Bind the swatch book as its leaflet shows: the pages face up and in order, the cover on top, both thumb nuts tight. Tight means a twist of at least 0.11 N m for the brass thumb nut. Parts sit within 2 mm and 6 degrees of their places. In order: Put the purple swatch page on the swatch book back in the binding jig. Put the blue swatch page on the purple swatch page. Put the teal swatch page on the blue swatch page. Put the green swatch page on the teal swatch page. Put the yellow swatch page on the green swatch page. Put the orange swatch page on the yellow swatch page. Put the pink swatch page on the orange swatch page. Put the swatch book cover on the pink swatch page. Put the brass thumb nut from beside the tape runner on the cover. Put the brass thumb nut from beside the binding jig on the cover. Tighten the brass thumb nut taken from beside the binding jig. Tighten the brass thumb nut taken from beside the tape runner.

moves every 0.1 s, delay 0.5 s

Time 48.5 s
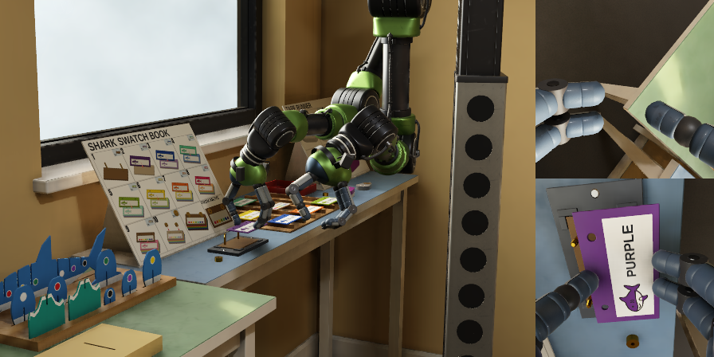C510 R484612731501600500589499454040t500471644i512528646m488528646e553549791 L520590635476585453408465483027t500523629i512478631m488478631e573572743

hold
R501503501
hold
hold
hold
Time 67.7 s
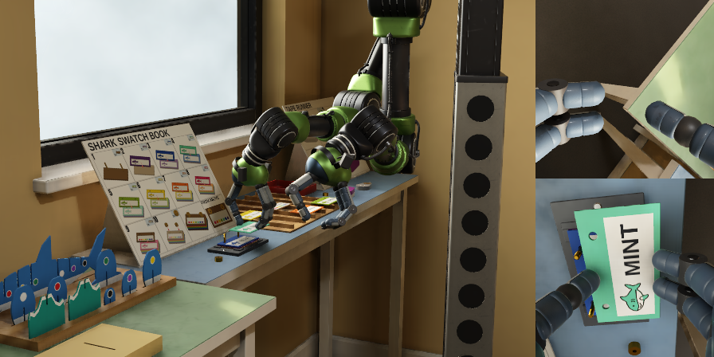C510 R487612733500600500589500454039t500472645i512529647m488529647e555552793 L520590635477585453408466483027t500523629i512478631m488478631e573572743

R485504498
R491505498
R496506500
R500508501
R501509501
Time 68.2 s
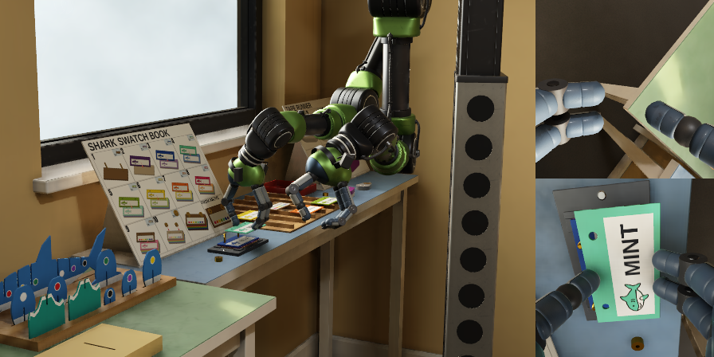C510 R483612732501600500589499454039t500472645i512529647m488529647e552549791 L520590635476585453408465483027t500523629i512478631m488478631e573572743

R501507501
hold
hold
hold
hold
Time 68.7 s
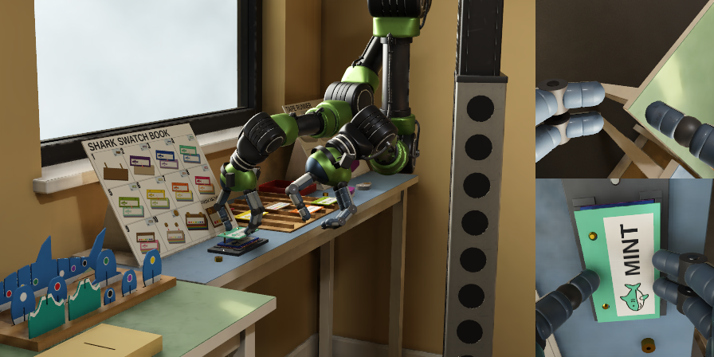C510 R480616731501600500589499454039t500472645i512529647m488529647e550546789 L520590635476585453408465483027t500523629i512478631m488478631e573572743

R501504500
R501508500
R501507500
R501503501
hold
hold
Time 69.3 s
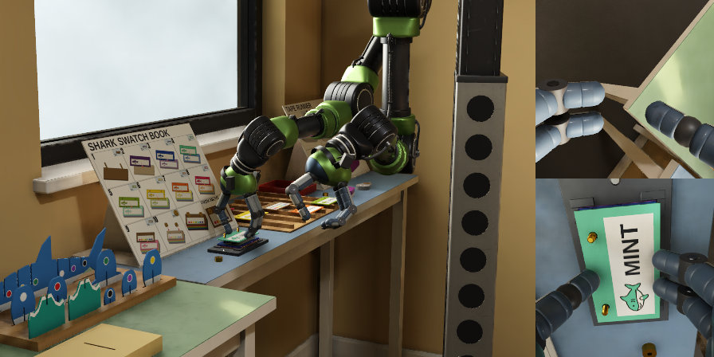C510 R480617731501600500589499454039t500472645i512529647m488529647e549546789 L520590635477585453408465483027t500523629i512478631m488478631e573572743

hold
hold
Rt500510497i500491498
Rt500505499i500495499m500495499
R501499500t500498500i500500499m500500499
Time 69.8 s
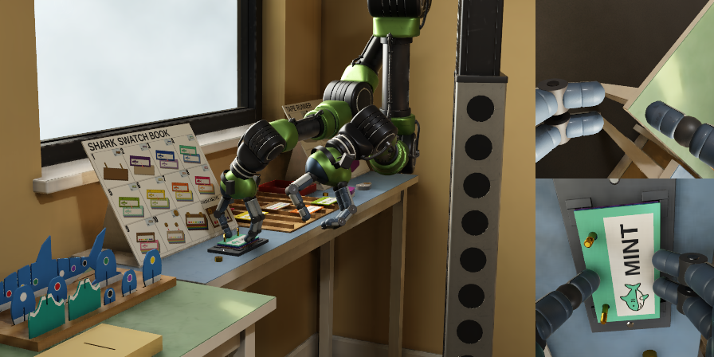C510 R480619732501600500589499454039t500472645i512529647m488529647e549545789 L520590635477585453408465483027t500523629i512478631m488478631e573572743

Rt500495500i500503500m500503500
Rt500495500
Rt500495500i500503500
R501499501t500496500
Rt500499500
hold
Rt500501500
R501494501
R501484501
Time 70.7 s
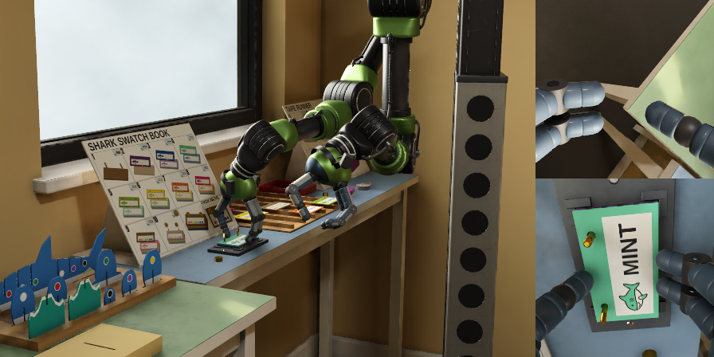C510 R480619731501600500589499454048t500467645i512531647m488531647e549545788 L520591635477585453408466483027t500523629i512478631m488478631e573572743

R503476505498500501500
R509475515495500505500
R515478527492500509500
R522485539489500512500
R527493550487500515500
R531500557487500516500
